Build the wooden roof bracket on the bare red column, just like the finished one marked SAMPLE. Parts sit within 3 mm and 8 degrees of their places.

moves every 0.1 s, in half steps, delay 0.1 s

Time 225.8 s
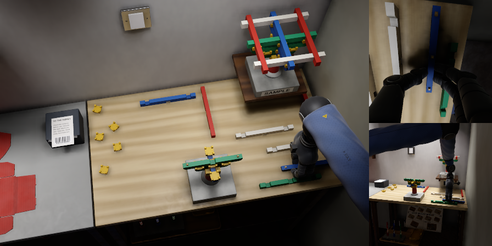C562 R589827378501600493517493402010t500483676i515516678m485516678e601697283

hold
R497480499
R494460499500502500500
R480442499500516500500
R462436496500530500500e494480499
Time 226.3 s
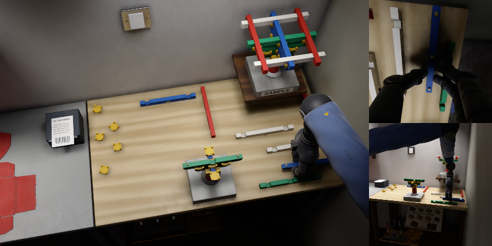C562 R589821378501600494515494401010t500483676i515516678m485516678e601696283

R450432499500536500500e491474501
R442430499500536500500
R441430500500536500500
R438432497498538501500
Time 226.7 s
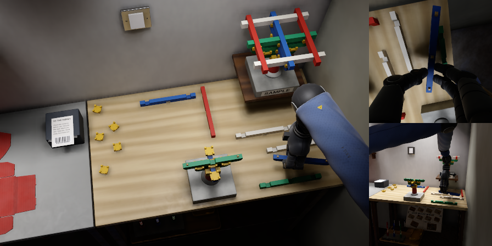C562 R578807378499600494489494401010t500483676i515516678m485516678e599690281

R438434500498538501500e487474509
R435436499498536501500e476452511
R432438499498536501500e475452509
R431440497500536500500e479464509
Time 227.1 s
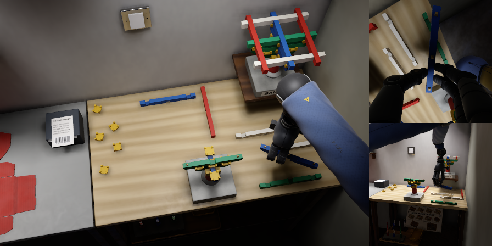C562 R565794378498600494462493408010t500483676i515516678m485516678e596682281

R430442498500536500500e474454507
R431446497499536503500e474456507
R436454497498532501500
R445464495498526501500
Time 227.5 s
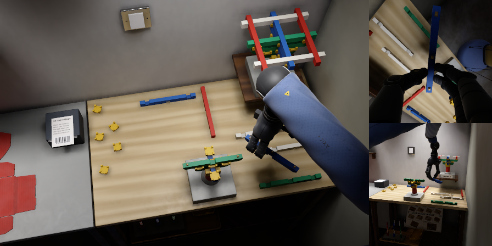C562 R550782378496600495438494421010t500483676i515516678m485516678e591672282

R457474497501520502500
R472482497501514502500
R484488498
R492494498498502501500
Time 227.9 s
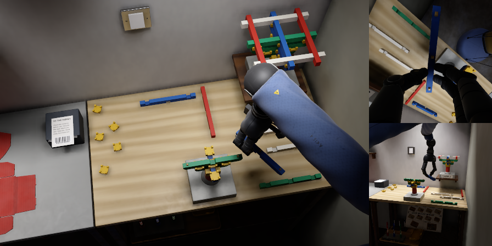C562 R543778378495600496429494430010t500483676i515516678m485516678e590670283

hold
hold
R484492498500506500500e496496505
R470486498500512500500e486480504
